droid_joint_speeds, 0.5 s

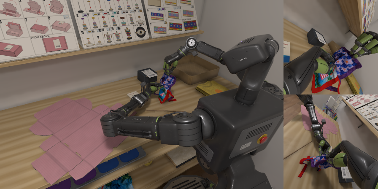R joints 92 27 -74 73 110 -69 -33, 551 -25 942, 3 12 -99, 19 97 12, 0, tips 15 41 125, 24 48 125, 6 51 126, -10 43 56, -22 42 51. L joints 66 44 -87 93 46 11 113, 554 17 853, -4 -100 -7, -100 4 0, 0, tips 15 -41 124, 24 -51 125, 6 -50 124, -10 -43 56, -22 -42 51. Torso joints 265. Base. Camera -291 546 1466, 75 -34 -57, -40 -91 2

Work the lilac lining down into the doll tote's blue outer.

[0.27, -0.52, -0.25, -0.55, -0.18, -0.48, 0.11, 1.00, 0.000, 0.000, 0.000, 0.000, 0.000, 0.000, 0.000, 0.000, 0.000, 0.000, 0.000, 0.000, 0.000, 0.000, 0.000, 0.00, 0.00, 0.00, 0.00, 0.00, 0.00, 0.00, 1.00, 0.000, 0.000, 0.000, 0.000, 0.000, 0.000, 0.000, 0.000, 0.000, 0.000, 0.000, 0.000, 0.000, 0.000, 0.000, 0.000, 0.000, 0.000, 0.000]
